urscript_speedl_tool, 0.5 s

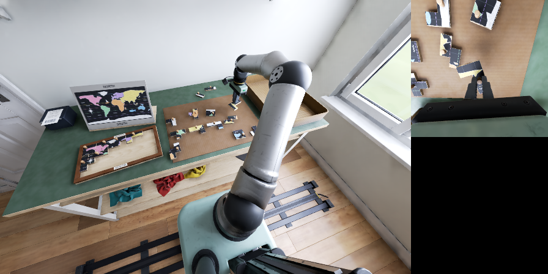R 183 547 688, 0 100 1, -40 -1 91, 11. Base. Camera 631, 0 80 59, 100 0 0

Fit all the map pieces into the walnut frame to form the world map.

speedl(in_tool([0.213, -0.003, -0.010, 0.00, -0.01, 0.70]), a=5)
rq_move(254)
set_base([0.000, 0.000, 0.000])
